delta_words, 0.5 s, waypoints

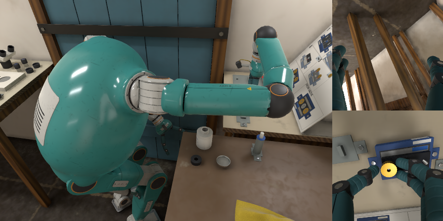R 330 545 782, 0 100 2, 30 -1 95, 26, tips 0 -22 145, 12 21 146, -12 21 146. L 16 896 836, 60 72 -35, 77 -40 50, 126, tips 0 75 145, 12 -74 147, -12 -74 147. Base. Camera 1353, -3 63 78, 100 5 0

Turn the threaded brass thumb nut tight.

R tipaway 0 close 7t500505500i500497500m500496500 L right 0i500500500m500500500
